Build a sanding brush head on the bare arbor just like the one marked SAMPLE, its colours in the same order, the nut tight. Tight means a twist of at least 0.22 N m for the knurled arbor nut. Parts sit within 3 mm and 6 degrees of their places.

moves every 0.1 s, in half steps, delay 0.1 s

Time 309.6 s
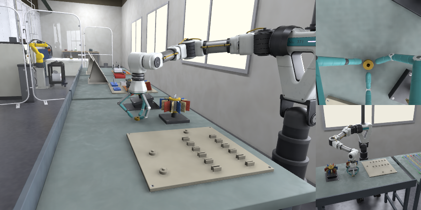C514 R479587496500600500598500520042t500473667i524514667m476514668e544498560

hold
hold
hold
hold
Rt500503500i498499500m502499500
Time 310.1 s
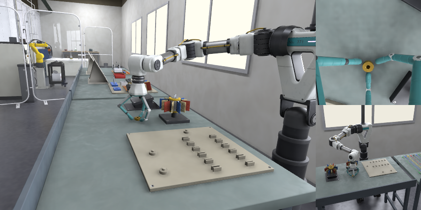C514 R479589496500600500598500520042t500473667i524514667m476514668e544499560

Rt500505500i496498500m504497500
Rt500505500i496498500m504497500
Rt500505500i496498500m504498500
Rt500505500i496498500m505498500
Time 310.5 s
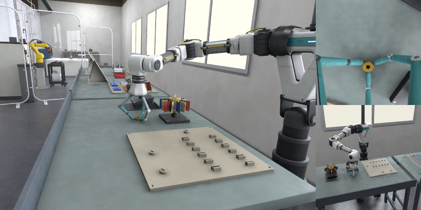C514 R479589496500600500598500520032t500478667i520512667m480511667e544499560

Rt500505500i496498500m504498500
Rt500499500i496498500m500499500
Rt500501499i499499500m502499499
Rt500504498i497498498m505497497
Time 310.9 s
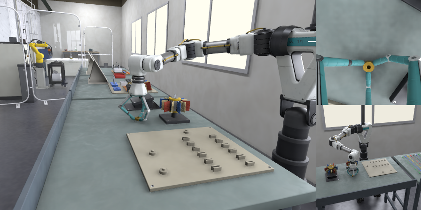C514 R479589496500600500598500520027t500480668i517510668m482510668e544499560

R501498499t500506497i496497497m507497496
R501496499m506497497
R501482499
R504464498m505496498
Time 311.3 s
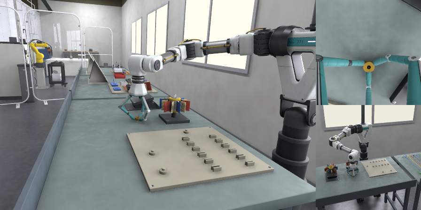C514 R479589496500600500598500520025t500482667i517510667m484510667e544499560

R506440500500498500500i495498498
R510420501500496500500
R520396502500490500500
R534382505500482500500e515454531
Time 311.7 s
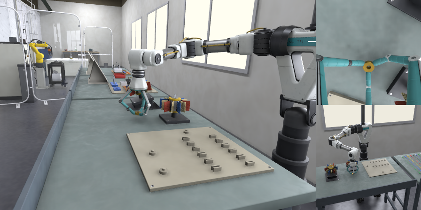C514 R480581497500600500598500521025t500482667i517510667m484510667e545497561

R564378508500464500500i495497497m506496497
R597386514500448500500t500505498i494496497m507495497
R625402519500432497500i493496496m507495496
R641416523500422497500t500506497
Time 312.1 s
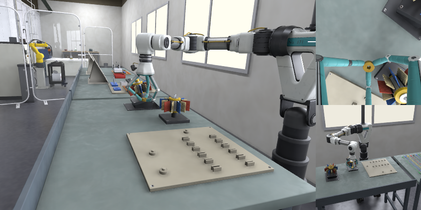C514 R489563498499600500592501539024t500482667i517510667m484510667e548490567

R646432523500418497500
R642442522501420499500
R629462521501428499500
R611478517501438499500
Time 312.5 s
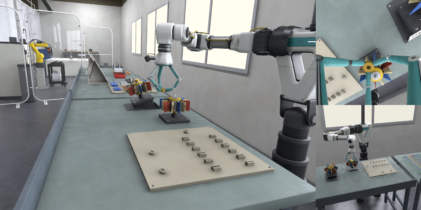C514 R510553501499600499568501573024t500482667i516510666m484510667e557487579

R581502511500454497500
R552518506500470497500
R528520502
Rt500504498i495497497m506496497
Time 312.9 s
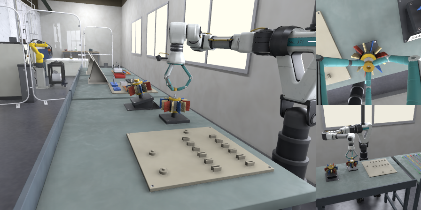C514 R522553503499600500548501587024t500482667i516510666m484510667e563487585

Rt500503499i496497498m505497498
hold
R504498498
Rt500504498
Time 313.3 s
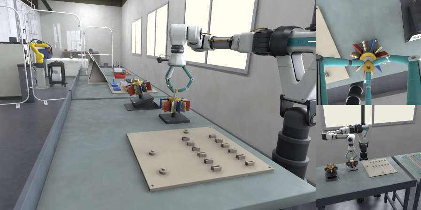C514 R523555503500600500547500588025t500482667i517509666m484510667e564488585

R504500498
R503506497
R501514499
R501518499
R501518499e504496504
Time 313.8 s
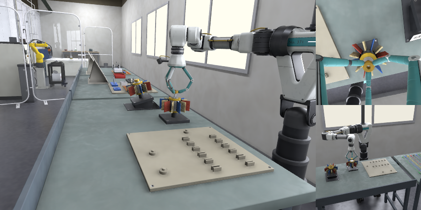C514 R523556503500600499547500588025t500482667i517509666m484510667e564488585

R503516500e507500507
R504514498500500503500e507496507
R501510499e507504507
Re506504506
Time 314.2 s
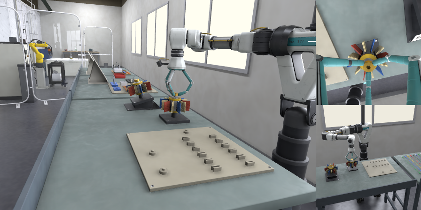C514 R523559503500600499547501588025t500482667i517509666m484510667e564488586

hold
Rt500505498i495497498m506495497
Ri494497497m507495496
Rt500506497
R503500500500506500500t500507497i492496497m509494496
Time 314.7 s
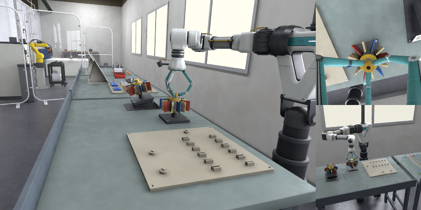C514 R523559503499600499547501588024t500482667i516509666m484510667e564488586

R503500500500532500500t500509496i490495496m511493495
R503500500499568499500m511493494
R503500500499606499500i490494495
R503500500499634499500
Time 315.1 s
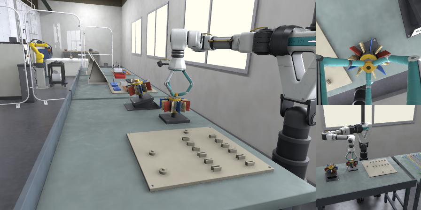C514 R523559503499600499563501578023t500483666i516509666m484510666e564488586

R503500500501650499500e502498504
R503500500501658499500
R503500500500660497500
R503500500499660499500
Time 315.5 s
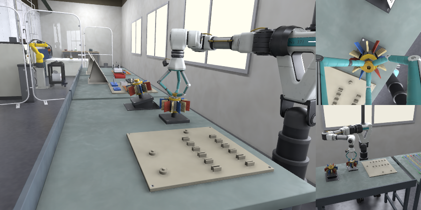C514 R523559503499600500599501512023t500483666i516509666m484510666e564488586

R503500500499660499500
R503500500500660500500e504498504
R503500500500662500500
R501500499500662500500
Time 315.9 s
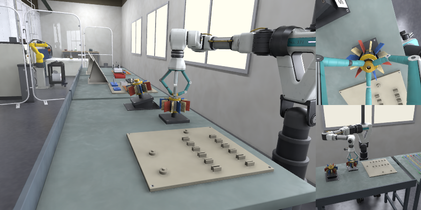C514 R523559503499600500575500434023t500483666i516509666m484510666e564489586

R501500499499662499500
R501500499499660499500
R501500499499660499500
R501500499499660499500e504496504
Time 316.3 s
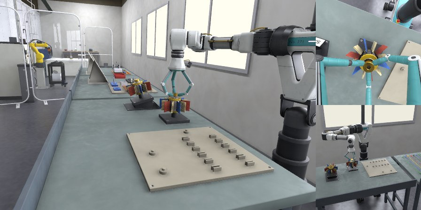C514 R523560504499600500500500400023t500483666i517509666m485510666e564489586

R501500499499662499500
R503500497499662499500i489496495m509492495
R501500499499662499500
R501500499500662500500
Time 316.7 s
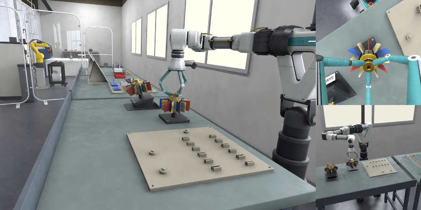C514 R524560503499600499425499434023t500483666i516509666m484509666e565488586

R501500499500660500500
R501500499500660500500e503500503
R501500499499660499500
R501500499499662499500
